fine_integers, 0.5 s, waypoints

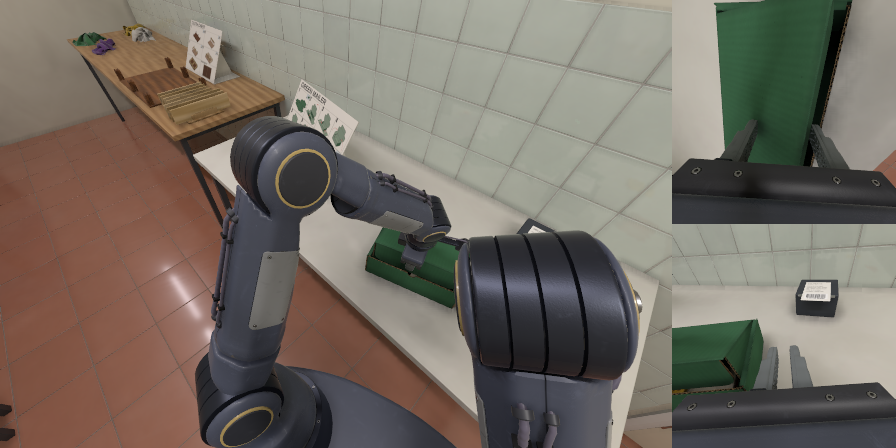R 459 -180 129, 92 -5 -40, -7 -100 -2, 14. L 502 20 111, 35 -1 -94, -94 3 -35, 65. Base. Camera 44 33 684, 61 28 -74, 42 -91 0
45896,-17952,12908,26100,-1028,17100,1405,50226,1961,11092,-19947,20643,-3715,6452,0,0,0

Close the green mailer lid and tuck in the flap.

45893,-17971,12900,26073,-1064,17059,1405,49118,2028,10440,-20488,21213,-2842,8454,-5,4,-3
